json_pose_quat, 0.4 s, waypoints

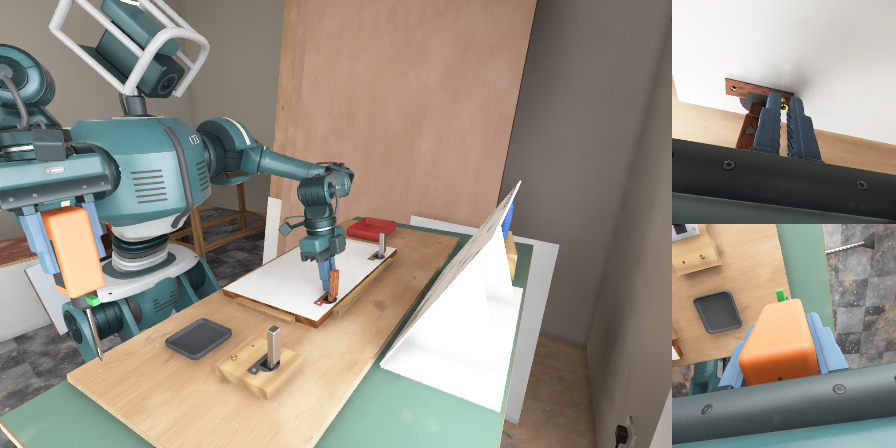R 312 -290 254, 13 0 -99, -1 -100 0, 42. L 435 120 55, 15 -1 -99, 0 100 -1, 8. Base. Camera 805 -474 430, -48 82 -32, 86 51 -1
{"right": {"position": [0.312, -0.290, 0.254], "rotation": [0.000, -0.998, 0.003, -0.063], "gripper": 0.042}, "left": {"position": [0.435, 0.120, 0.055], "rotation": [0.077, -0.001, 0.997, -0.006], "gripper": 0.008}, "base": [0.000, 0.000, 0.000]}

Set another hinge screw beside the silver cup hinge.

{"right": {"position": [0.313, -0.289, 0.255], "rotation": [0.000, -0.998, 0.008, -0.061], "gripper": 0.032}, "left": {"position": [0.430, 0.072, 0.078], "rotation": [0.073, -0.001, 0.997, -0.009], "gripper": 0.000}}
